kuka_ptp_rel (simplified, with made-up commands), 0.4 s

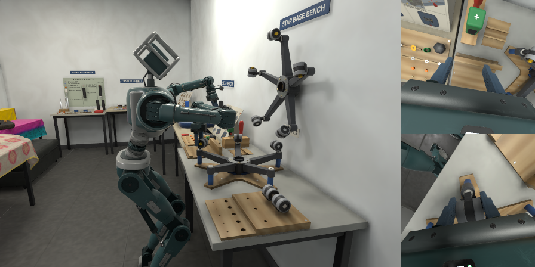R joints 84 17 -88 124 -96 94 -36, 284 -8 133, 2 0 -100, 59 81 1, 50. L joints 110 65 -92 106 -88 91 -139, 475 322 277, 28 0 -96, 0 -100 0, 64. Torso joints 348. Base. Camera 29 -1299 500, 19 95 -23, 98 -20 0

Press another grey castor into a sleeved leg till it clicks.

R: PTP_REL {A1 -1.62, A2 0.19, A3 -2.01, A4 -0.73, A5 -2.61, A6 -1.34, A7 -0.76}
R: GRIP(40.0)
L: PTP_REL {A1 -0.05, A2 -0.24, A3 -0.03, A4 -0.42, A5 0.04, A6 0.02, A7 -0.18}
SET_torso({t1 -1.0})
